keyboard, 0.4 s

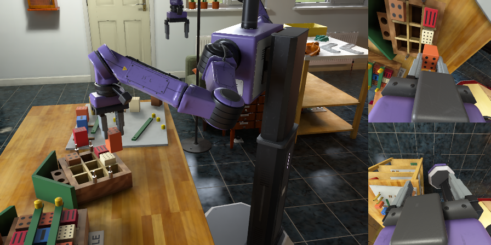R -36 318 1753, 0 100 0, 94 0 35, 94. L -207 432 861, 0 100 1, 86 0 52, 37. Base. Camera 596, 0 42 91, 100 0 0

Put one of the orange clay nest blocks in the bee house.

L> d1 f8 s13 x5
